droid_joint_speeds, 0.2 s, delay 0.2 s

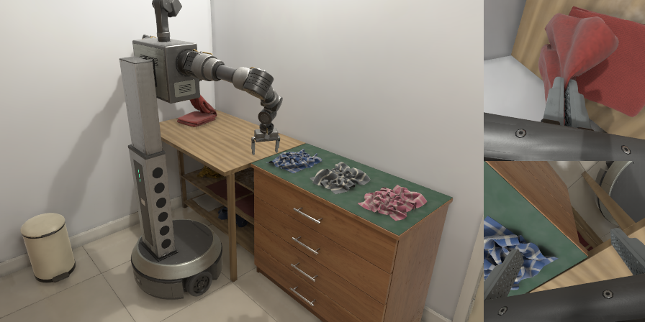R joints 61 86 -97 119 -48 -12 53, 310 -469 918, 10 18 -98, -88 47 0, 110. L joints 96 66 -122 98 -44 -20 -138, 551 527 986, 43 12 -90, -86 -24 -44, 4. Torso joints 867. Base. Camera -889 -1782 1670, 57 71 -41, 78 -63 -2

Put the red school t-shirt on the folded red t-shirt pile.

[0.00, 0.00, 0.00, 0.01, 0.00, 0.00, 0.00, 0.00, -0.01, 0.01, 0.00, 0.02, 0.01, -0.01, 0.00, 0.98, 0.000, 0.000, 0.000, 0.00]
